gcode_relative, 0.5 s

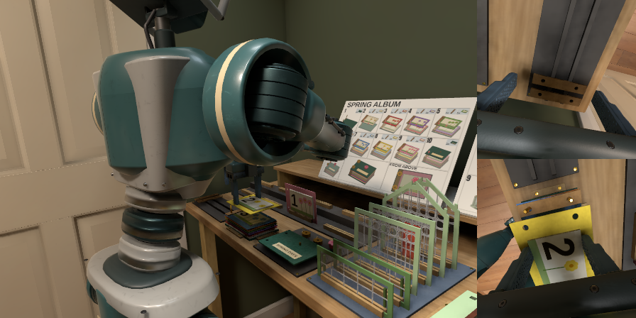R 352 138 94, 0 -1 -100, 97 -24 0, 71. L 434 404 74, -2 1 -100, -98 21 2, 110. Base. Camera -300 -516 409, 68 71 -20, 71 -70 -7

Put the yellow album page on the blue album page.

T1 G91 G1 X0.7 Y0.9 Z-2.1 A0.0 B0.0 C0.0 S61.3
T2 G91 G1 X-6.4 Y16.9 Z-14.9 A-0.2 B-1.0 C-1.6 S109.5
